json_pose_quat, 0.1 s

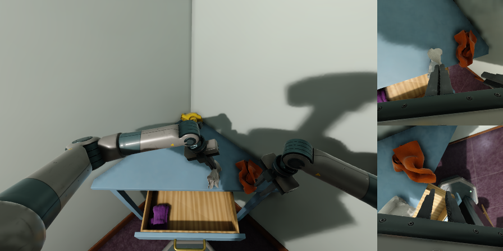R 373 -295 932, -3 8 -100, -95 -32 0, 29. L 472 -110 935, 0 -42 -91, -2 -91 42, 2. Base. Head 0 49. Camera 133 -2 1597, 66 0 -75, 0 -100 0
{"right": {"position": [0.373, -0.295, 0.932], "rotation": [0.026, -0.813, 0.581, 0.035], "gripper": 0.029}, "left": {"position": [0.472, -0.110, 0.935], "rotation": [0.214, 0.977, -0.009, 0.000], "gripper": 0.002}, "base": [0.000, 0.000, 0.000], "head": [0.000, 0.848]}

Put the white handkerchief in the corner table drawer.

{"left": {"position": [0.414, -0.121, 0.934], "rotation": [0.215, 0.977, -0.010, -0.002], "gripper": 0.000}}
